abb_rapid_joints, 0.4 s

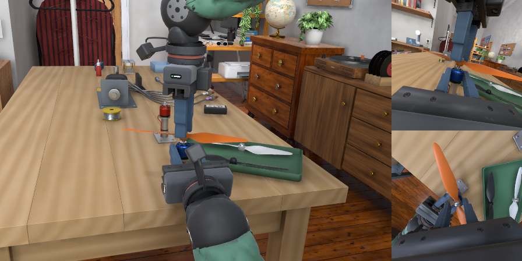R joints 116 -1 -140 67 -41 62 173, 929 83 119, 0 0 -100, 76 -65 0, 29. L joints 17 -8 -6 101 10 -20 165, 928 83 74, 97 -18 17, -18 -98 0, 28. Torso joints 587. Camera 350 353 341, 84 -43 -33, -44 -90 4
T_ROB_R: MoveAbsJ [115.6,-1.1,-139.6,66.9,-41.3,62.0,173.5], vmax, fine, tool0;
T_ROB_R: g_MoveTo 28.6;
T_ROB_L: MoveAbsJ [17.3,-8.2,-5.8,101.0,9.8,-19.5,165.3], vmax, fine, tool0;
T_ROB_L: g_MoveTo 27.7;
Set_torso [587.2];

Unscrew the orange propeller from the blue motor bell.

T_ROB_R: MoveAbsJ [117.6,-4.2,-145.9,66.8,-33.5,59.0,173.1], vmax, fine, tool0;
T_ROB_L: MoveAbsJ [17.4,-8.2,-5.7,101.0,9.6,-19.4,165.2], vmax, fine, tool0;
T_ROB_L: g_MoveTo 0.0;
